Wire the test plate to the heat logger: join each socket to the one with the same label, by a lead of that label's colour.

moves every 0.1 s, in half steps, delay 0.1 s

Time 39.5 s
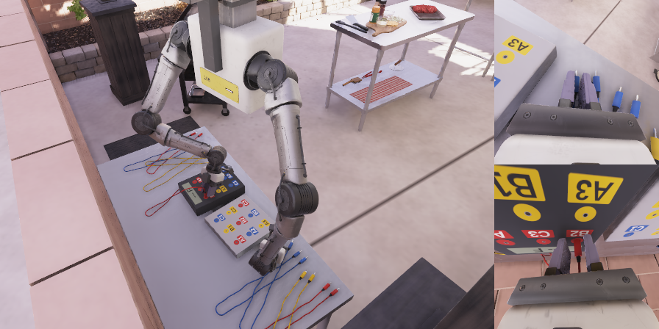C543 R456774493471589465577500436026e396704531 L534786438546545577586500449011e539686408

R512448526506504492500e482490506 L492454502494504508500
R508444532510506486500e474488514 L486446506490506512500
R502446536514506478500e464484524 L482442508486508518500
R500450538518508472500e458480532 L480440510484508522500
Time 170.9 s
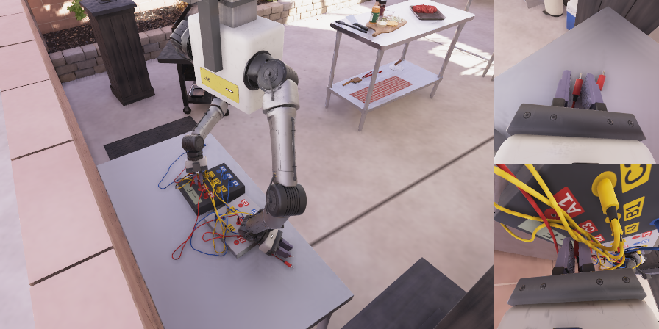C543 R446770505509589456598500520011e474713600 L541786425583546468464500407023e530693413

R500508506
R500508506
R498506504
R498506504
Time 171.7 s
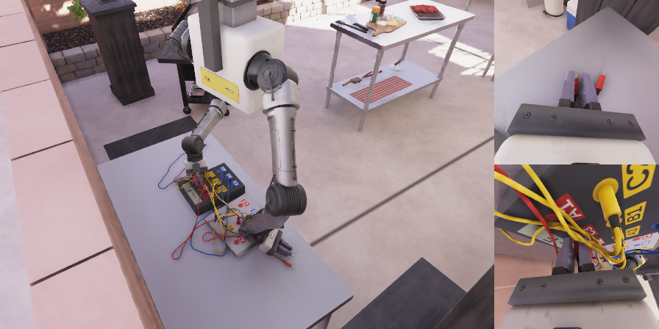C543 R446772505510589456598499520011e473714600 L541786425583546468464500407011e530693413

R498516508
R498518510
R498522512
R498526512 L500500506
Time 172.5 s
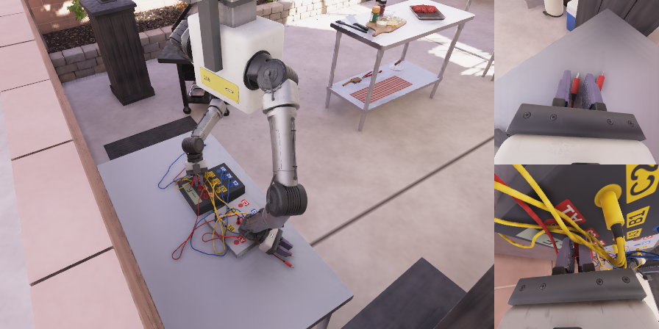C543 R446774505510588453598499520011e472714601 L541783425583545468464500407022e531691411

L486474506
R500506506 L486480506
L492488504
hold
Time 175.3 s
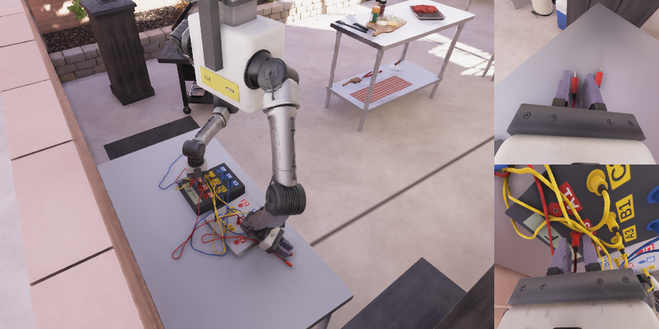C543 R447769504502599490598500520022e476716585 L541785425579546459454500411022e530693414

hold
L496502506
hold
L498496504
L500490504
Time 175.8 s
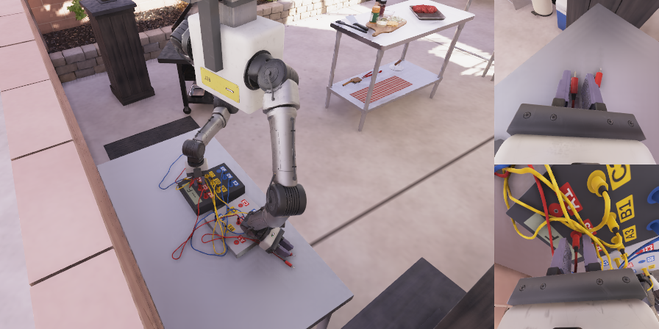C543 R447769504502599490598500520022e477717585 L541785425579546459454500411022e530693413

L504486502
L506488500
hold
hold
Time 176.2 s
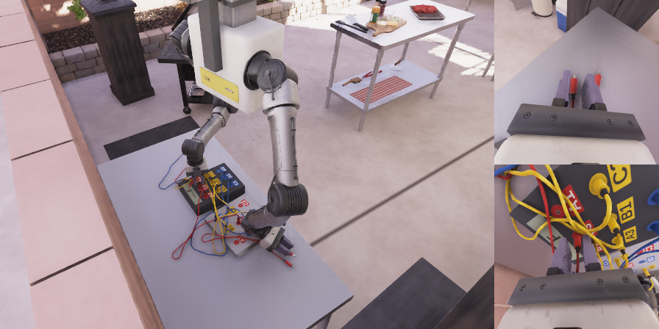C543 R446769505502599490598500520022e477717585 L542783425579546459453500412022e532691412

hold
R500502500500500500497 L500500500
R500502498504500502500
R502502494506500502478
hold
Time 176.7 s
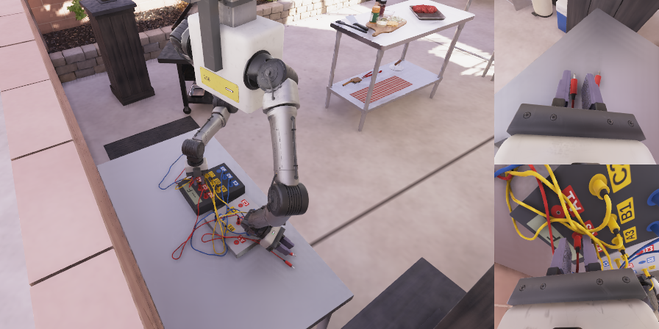C543 R446769505501600492598500520022e477717583 L542783425579546459453500411022e532691412

hold
hold
hold
hold
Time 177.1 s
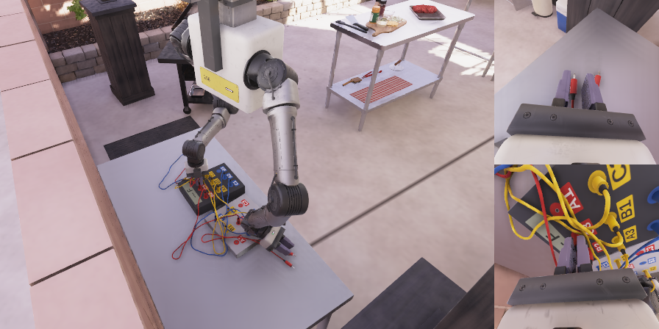C543 R447769504502600493598500520006e477717583 L542783425579546459453500411022e532691412

hold
R498506500
R498512502
R498518502
R498524506
R498530508
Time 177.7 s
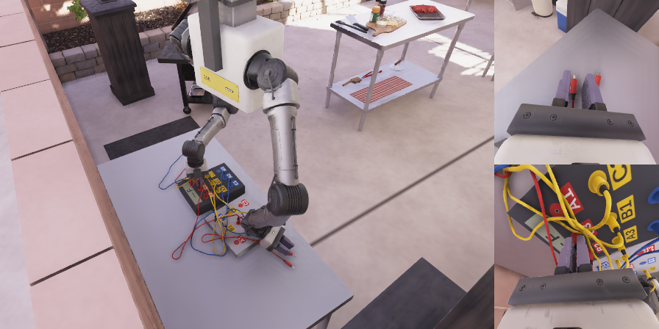C543 R447769504502600492598500520006e476717583 L542783425579546459453500411022e532691412

R498530510
R498530512
R498534512
hold
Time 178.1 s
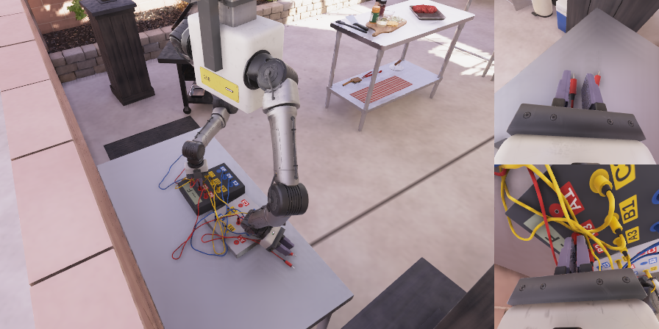C543 R447770504502600490598500520006e476717584 L542783425579546459454500411022e532691412

R500532510
R500522508
R500514506
R500510504
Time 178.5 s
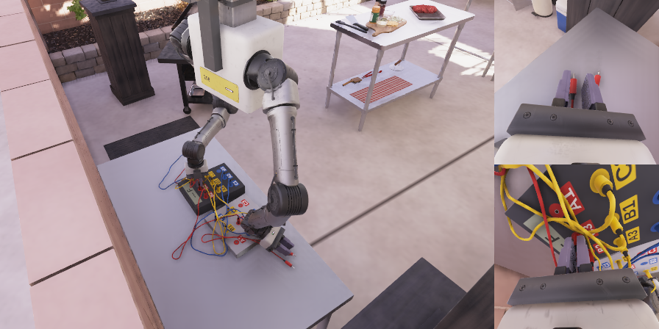C543 R447771504502600491598500520006e476717584 L541783425579546459453500411022e532691412

R500506504
hold
hold
R500510506
R500514510
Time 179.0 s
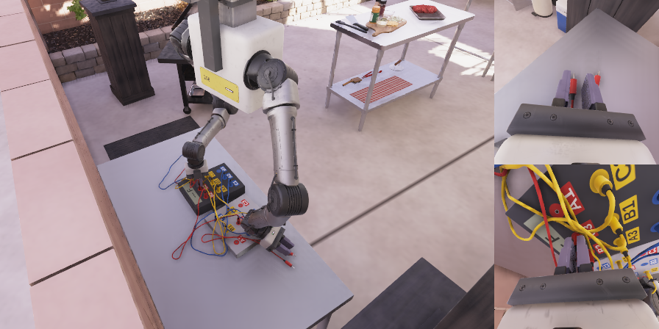C543 R447771504502600492598500520006e476717583 L542782425579546459454500411022e532691412

R500518512
R500522512
R500524512
R500522512
R500518510
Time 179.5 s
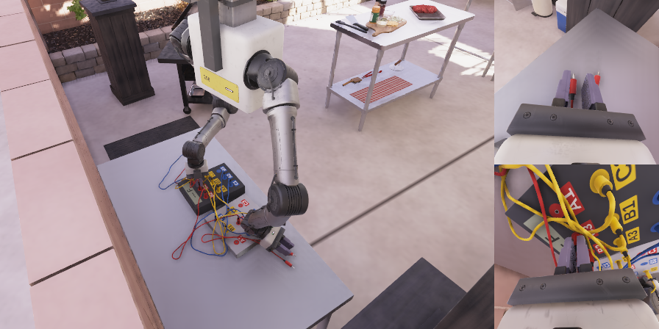C543 R447771504502600490598500520006e476717584 L542783425579546459453500411022e532691412

R500514510
R500508508
R500506506
R500504506
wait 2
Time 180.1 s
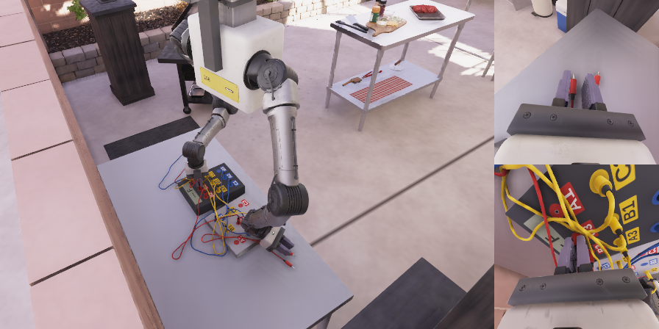C543 R447771504501600492598500520006e476717584 L542783425579546459453500411022e532691412

R500504506502500500520 L500490502500496500500
L498480504500492500522
L496476504500486500500
L496476504500480500500
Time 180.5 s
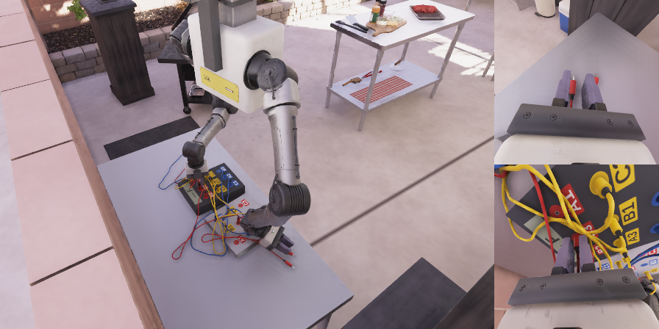C543 R447771505501600492598500520017e476717584 L541780425580546462457500410022e533690410

L496478502500476498500
L494484502500472498500
L492496504500472500500
R500498502 L494506504500478500500
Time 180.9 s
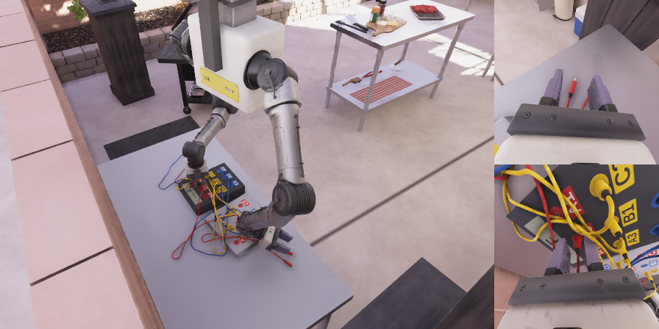C543 R447771505501600492598500520026e476717584 L540775426587546481478500402044e536686408

R498482512502500500500 L498512502500486498500
R496464524504498502518 L498514502500490500500
R494448538508494506500 L500510502
R493442550514492508500 L500504502
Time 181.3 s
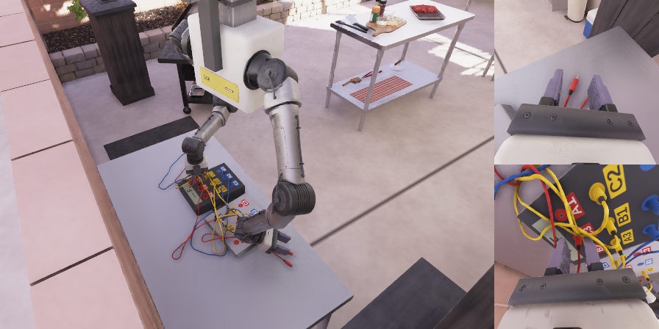C543 R446764510499600495597502522032e476716588 L539778426588546488486500401044e536688409

R491444558522488512500
R491448564528484514500
R489456570530484516500e490494532
R489464570530484518500e506488530
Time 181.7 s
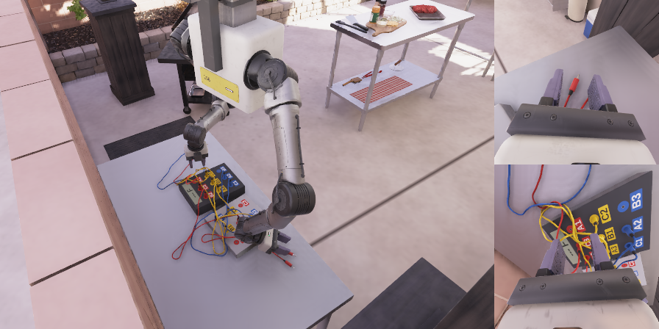C543 R444752523488598513594507533044e475715594 L539778426588546488486500401044e536688409

R491476572530482518500e526480530
R491486574530482516500e538472532
R491494578530484516500e542468536
R491496576530484518500e542464536
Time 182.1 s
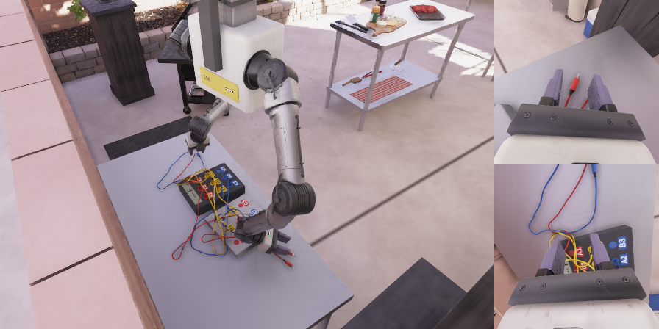C543 R442748538475592529589510545044e479711600 L539778426588546488486500401044e536688409

R493500574530482518500e544460537
R493506572530482518500e538460534
R493520566530484518500e516472534
R493534558528484516500
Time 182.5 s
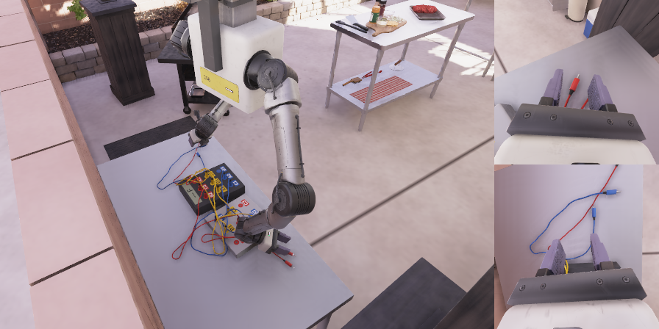C543 R440749554458579545580510559044e488702608 L539778426588546488486500401044e536688409

R493548550528484516500
R493558546530482518500
R494562542528484518500
R496560538526484516500
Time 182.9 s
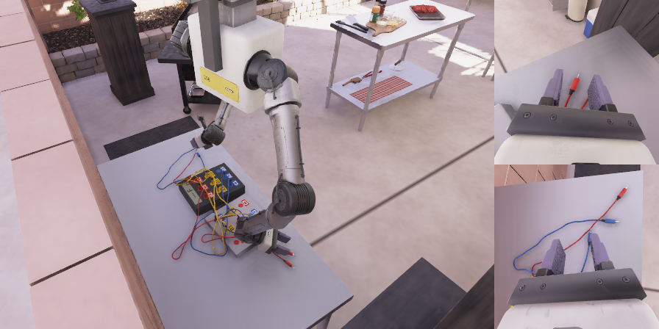C543 R438762566440559554570505572044e483702614 L539778426588546488486500401044e536688409

R498562532522486512500
R498562526518490510500
R498552516512494506500
R500540506
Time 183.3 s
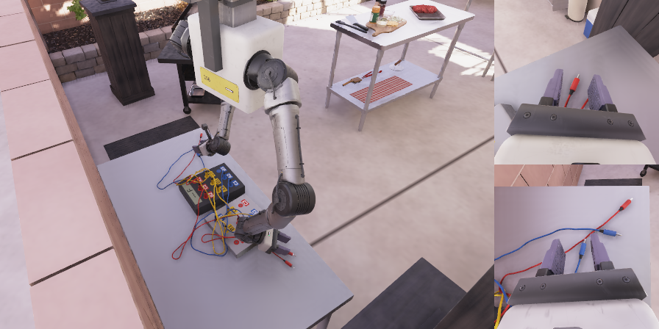C543 R438774572431546556563501577044e480704612 L539778426588546488486500401044e536688409

R500524502
R500508500500500500500
hold
hold
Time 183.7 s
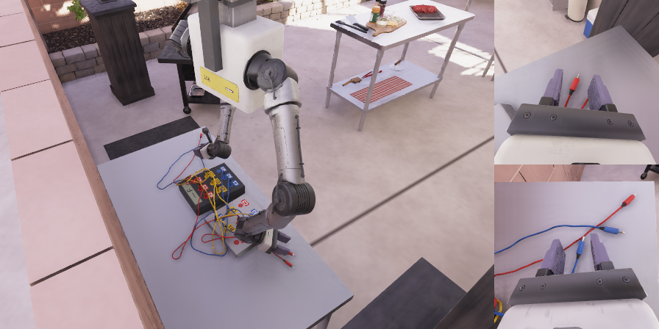C543 R438778572431545556563500578044e479706609 L539778426588546488486500401044e536688409

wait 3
R502500498 L500498498
hold
R500500498 L500500498
hold
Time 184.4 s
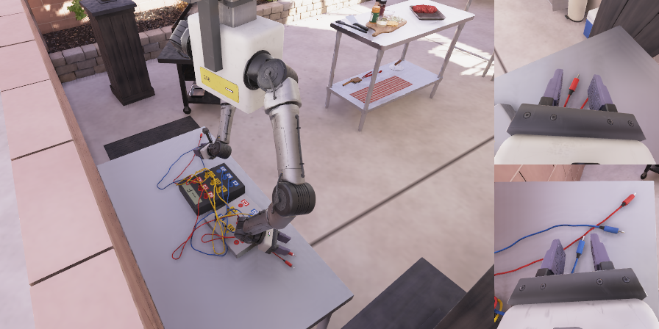C543 R438778572431545556563500578044e479706609 L539778426588546488486500401044e536688409

hold
L504504502500498500481
L506510502500494500500
L508514502500492500500
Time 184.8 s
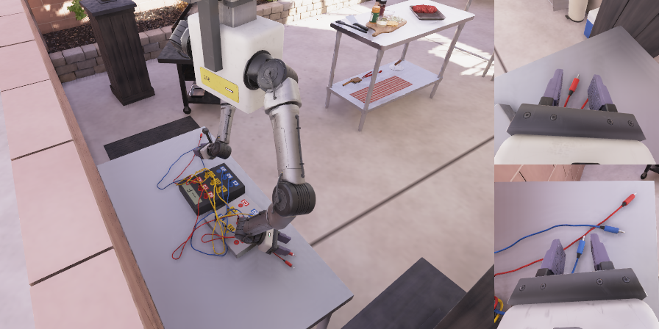C543 R438778572431545556563500578044e479706609 L540778426588546489487500401044e536688409

L508516500500492500500
L508518500498492500500
L508518502500492500500
R500500500 L506516502
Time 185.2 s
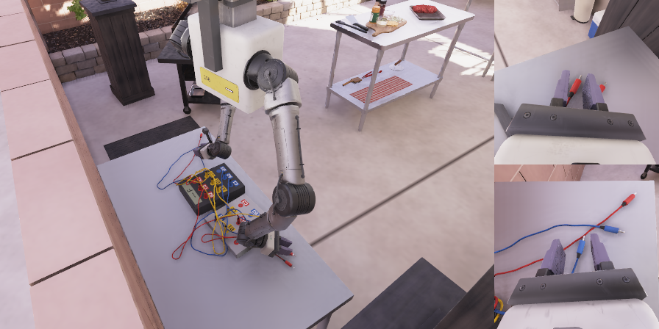C543 R438778572431545556563500578044e479706609 L541782427589545494494500400025e536690411

L502516498
L500516500
L500514500
L500508500
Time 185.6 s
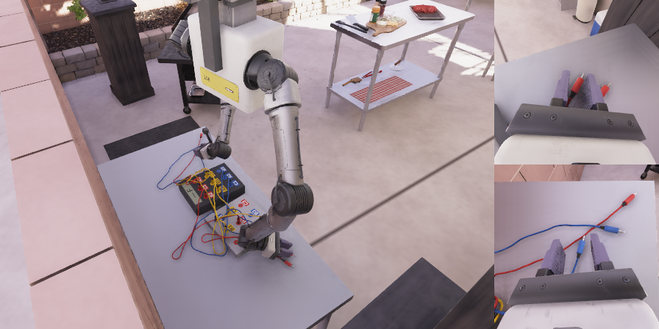C543 R438778572431545556563500578044e479706609 L542786427589545495495500400025e535692413

hold
L500502500500500500475
hold
hold
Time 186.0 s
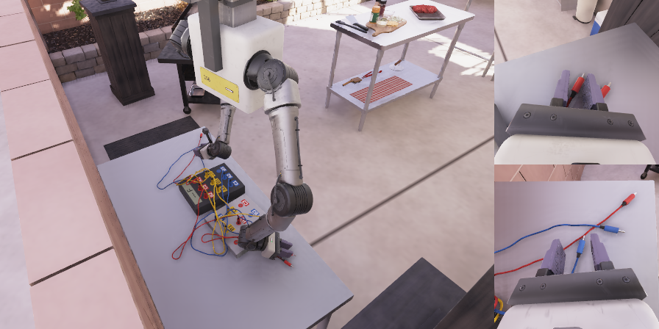C543 R438778572431545556563500578044e479707609 L542786427589545495495500400024e535692413

hold
hold
hold
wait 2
L500486500500500502500
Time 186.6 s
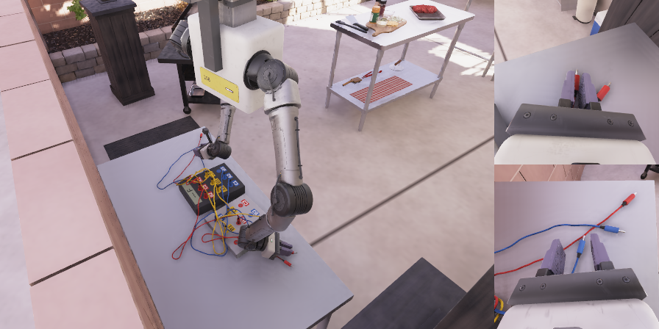C543 R438778572431545556563500578044e479707609 L542786426589545495495500400011e535693413

L498466500500500506500e514470476
L494452500500498512500
L490446500500498518500
L488444504500498526500
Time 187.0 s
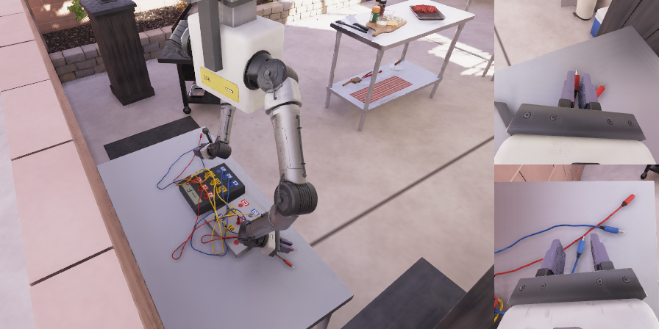C543 R438778572431545556563500578044e479706609 L541778427586551496495500400011e541684407

L484442504500498532500
L480444504500498536500
L480446504500498536500
L480446504500498536500
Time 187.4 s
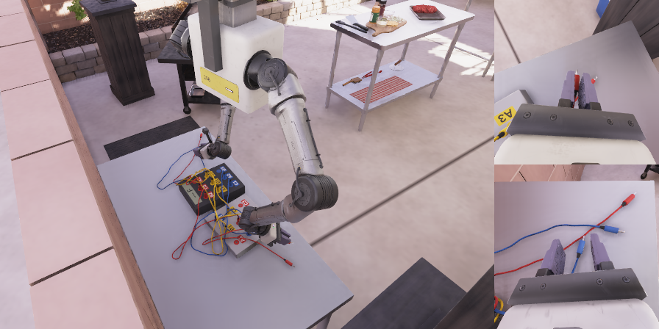C543 R438778572431545556563500578044e479706609 L537765428570571496497498400011e554670402

L478446504500498538500
L478450504502498538500
L474456506502498536500
L466466506500498536500
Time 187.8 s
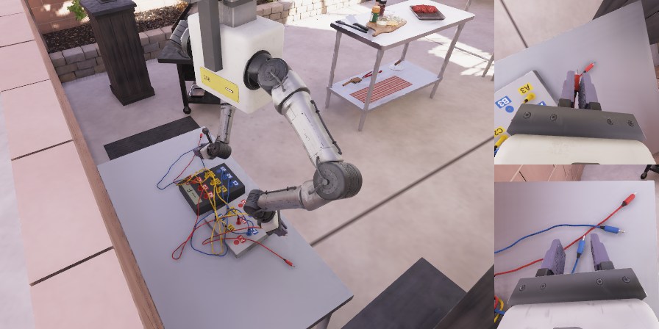C543 R438778572431545556563500578044e479706609 L532754429547588497499498400011e567658403

L458476508500498538500
L450486509500498538500
L446496511500498538500
L440502511502498538500
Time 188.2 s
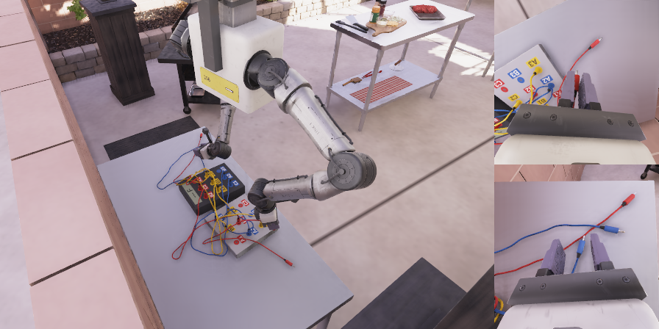C543 R438778572431545556563500578044e479706609 L524749430524597497501497400011e571655404

L438506511502498538500e496502498
L438508511500498538500
L440512511500498538500
L442518509500498538500
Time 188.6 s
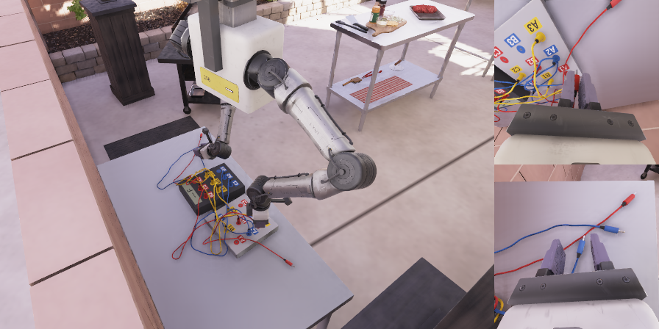C543 R438778572431545556563500578044e479707609 L508750433491600498504498400011e571657404

L444522509500498536500
L446524509500498534500
L454526507500498532500
L466522506500498526500
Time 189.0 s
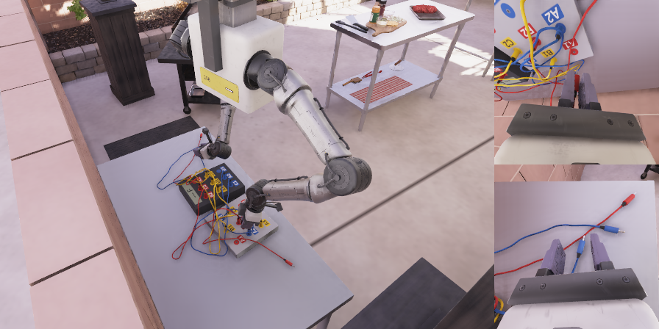C543 R438778572431545556563500578044e479707609 L497755435468595497505499400011e569661405

L476514504500500518500
L486508502
L496502500500500502500
hold
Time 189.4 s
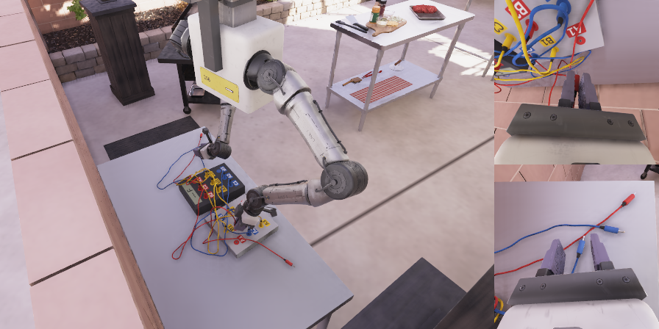C543 R438778572431545556563500578044e479706609 L491758436455589497506500400011e569666407

L502500500
hold
R500500500500500500484 L500502500
R498506502500502500500 L500518500
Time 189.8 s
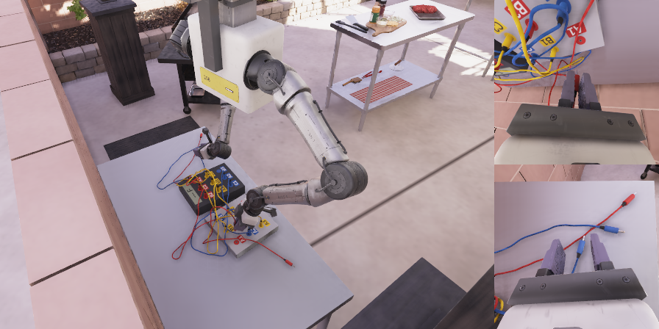C543 R438778572431545556563500578044e479707609 L491759436455589497506500400011e569666407

R494510506500506500500 L500534500
R490512510500508500500 L500548500
R492516510500508498500 L500554500
R494518510500506498500 L502550500e484530508
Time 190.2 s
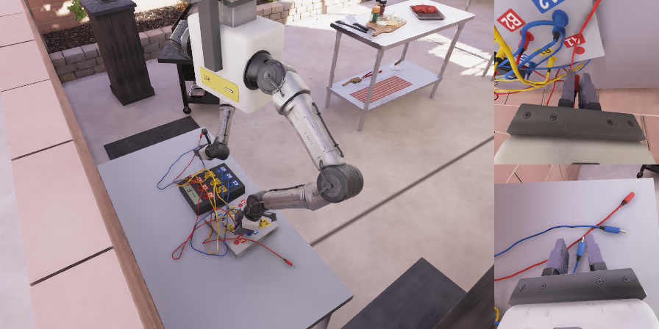C543 R436780573433545559566500575028e479707608 L492767435455589497506500400011e567670408

R494516508500506500500 L502540500500498502500e486522506
R494516504 L500522500e492512504
R498518500 L500508500e498504502
R500516500
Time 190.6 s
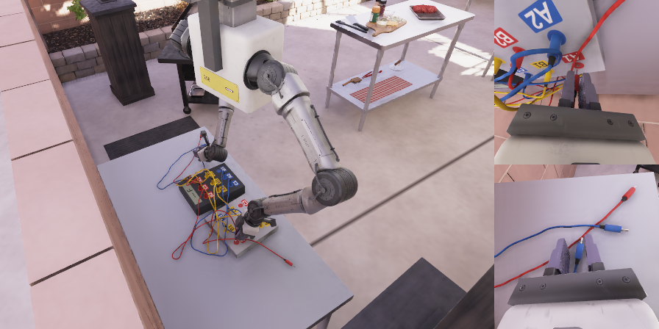C543 R435785575435545561569500573028e477709606 L492774436454589497507500400011e564675410

R502512500
R500508500
hold
hold
R500504500500500498472 L502502496500500498500
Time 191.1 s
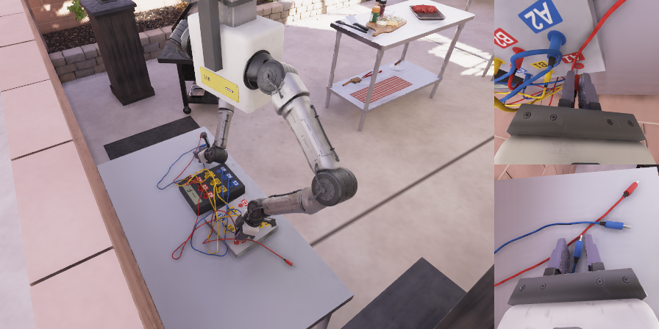C543 R435786575435545561569500573028e477710605 L492774436454589497507500400011e564675410

L502506496
L502508496
L502508500
L502508502
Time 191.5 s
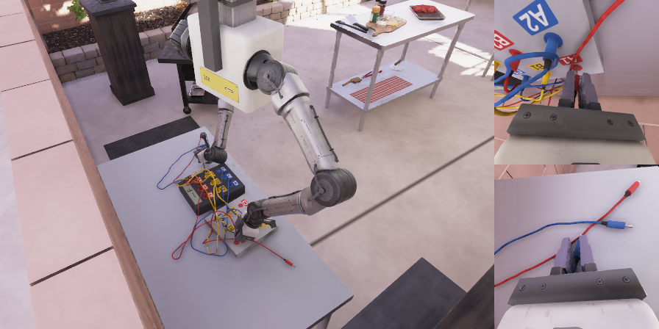C543 R435786574435545561569500573012e477710605 L492776435455589497507500400011e563676410

L502508500
hold
L502502498500500498500
hold
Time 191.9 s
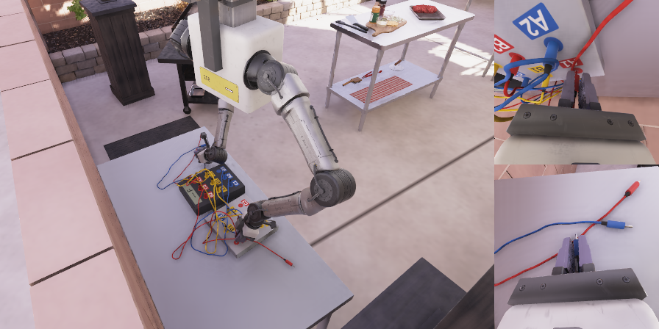C543 R435786574435545561569500573011e477710605 L492776435455589497506500400011e563677410

hold
L502508500
L504512500
L506516500
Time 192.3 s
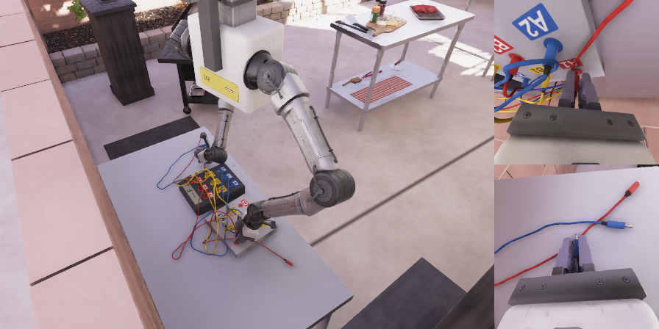C543 R435786574435545561569500573011e477710605 L492777435455589497506500400011e563677410

L506516500
L508518500
L508522500
L508522500
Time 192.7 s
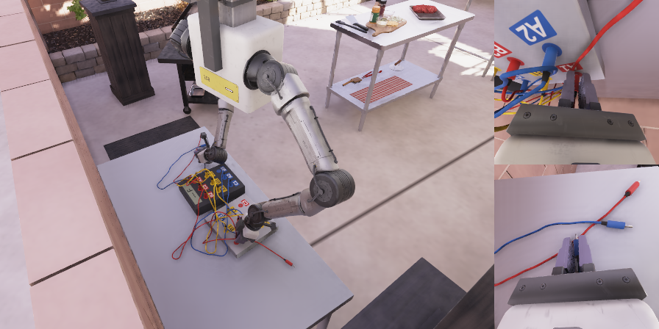C543 R435786574435545561569500573011e477710605 L492779435454589498506500400011e563678411

hold
L506508500
L502498500
L502496500
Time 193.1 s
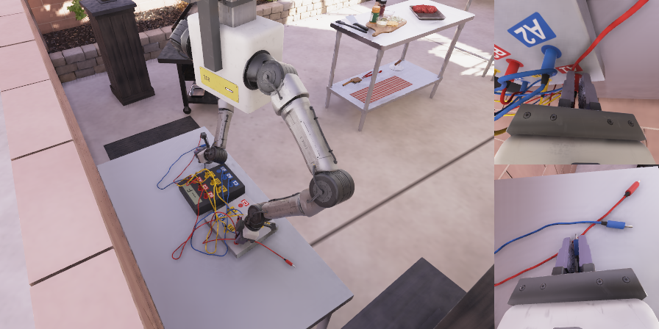C543 R435786574435545561569500573011e477710605 L492779435455589497506500400011e563678411

hold
hold
R504488504498502498500 L502496500500500500515
R504470502494504498500
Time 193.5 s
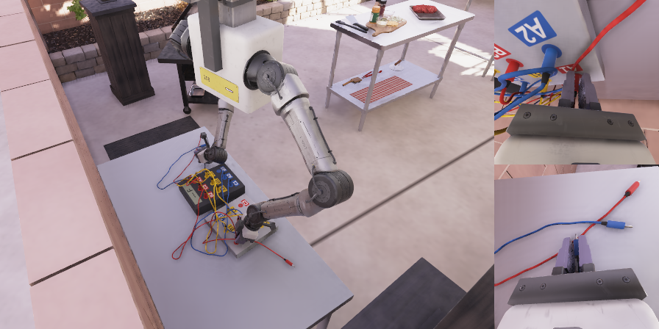C543 R435786574435545561569500573011e477710605 L492779435456590497506500400011e562678411

R504458498490506500500
R506454494486510500500
R510452492480514500500
R510454492476518500500
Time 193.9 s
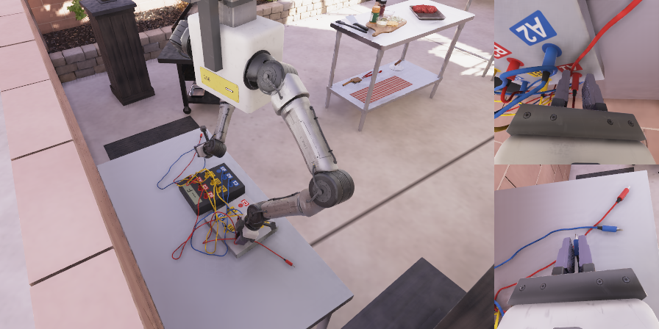C543 R437775573441553560574507566011e482704611 L492779435456590497506500400026e562678410

R510456490472520500500
R512458488470520500500 L502498500
R512460490470520500500 L510482500
R510460490472520500500 L520464498500502496518
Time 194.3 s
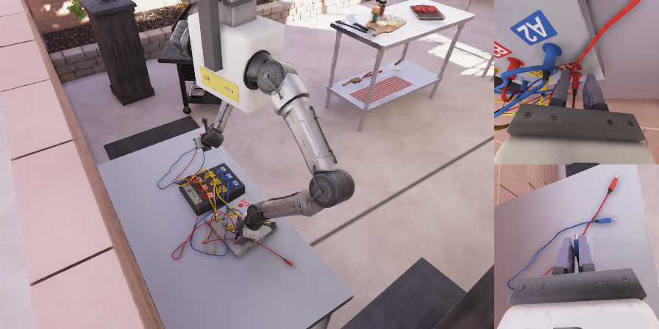C543 R439765571450567555584520551011e488698614 L493777435456590497506500400026e564677410

R512458488470520498500 L528450496498504490500
R512458486470520498500 L532440494496504482500
R512460488470522500500 L532442492494506474500
R512462486470522500500e520474512 L532446488494508468500
